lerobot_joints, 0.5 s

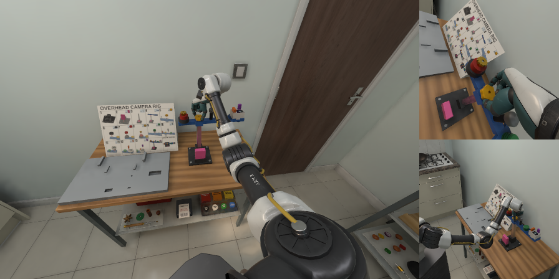R joints 58 34 78 37 -98 -13, 600 -456 268, -1 -1 -100, 99 15 -1, 16, tips 12 29 123, 15 76 124, 7 44 68, -10 41 60, -21 40 55. Torso joints 295. Base. Head -41 36. Camera 93 -63 645, 56 -53 -63, -66 -75 5
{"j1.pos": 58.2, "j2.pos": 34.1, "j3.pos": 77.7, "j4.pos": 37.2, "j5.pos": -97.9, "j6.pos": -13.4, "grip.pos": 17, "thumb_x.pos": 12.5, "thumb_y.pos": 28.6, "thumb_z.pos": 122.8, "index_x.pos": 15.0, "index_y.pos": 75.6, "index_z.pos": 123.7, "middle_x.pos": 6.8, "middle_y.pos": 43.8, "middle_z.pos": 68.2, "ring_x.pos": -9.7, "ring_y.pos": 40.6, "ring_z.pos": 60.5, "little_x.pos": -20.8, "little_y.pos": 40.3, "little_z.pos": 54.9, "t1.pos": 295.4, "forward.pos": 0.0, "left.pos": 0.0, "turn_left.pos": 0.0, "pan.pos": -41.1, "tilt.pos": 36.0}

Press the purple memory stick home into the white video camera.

{"j1.pos": 57.1, "j2.pos": 32.2, "j3.pos": 80.1, "j4.pos": 30.0, "j5.pos": -97.6, "j6.pos": -4.3, "grip.pos": 1, "thumb_x.pos": 24.2, "thumb_y.pos": 78.7, "thumb_z.pos": 91.4, "index_x.pos": 27.5, "index_y.pos": 14.5, "index_z.pos": 85.8, "middle_x.pos": 6.8, "middle_y.pos": 44.9, "middle_z.pos": 62.7, "ring_x.pos": -9.6, "ring_y.pos": 41.6, "ring_z.pos": 56.6, "little_x.pos": -21.4, "little_y.pos": 41.8, "little_z.pos": 51.2, "t1.pos": 295.5, "forward.pos": 0.2, "left.pos": 0.0, "turn_left.pos": 0.0, "pan.pos": -41.0, "tilt.pos": 36.1}
